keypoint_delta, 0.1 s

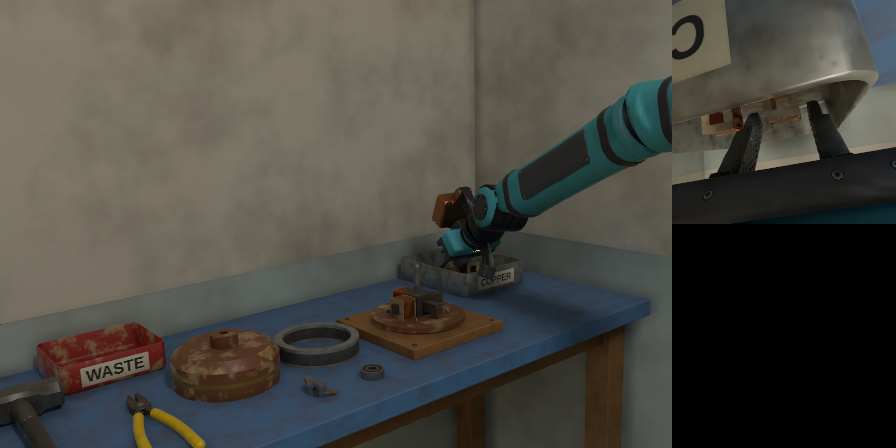R 216 365 1412, -33 64 69, -90 1 -44, 46. Base. Camera 405, -1 19 98, 100 4 0

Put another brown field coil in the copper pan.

R496458497504501498503501500 B500500500
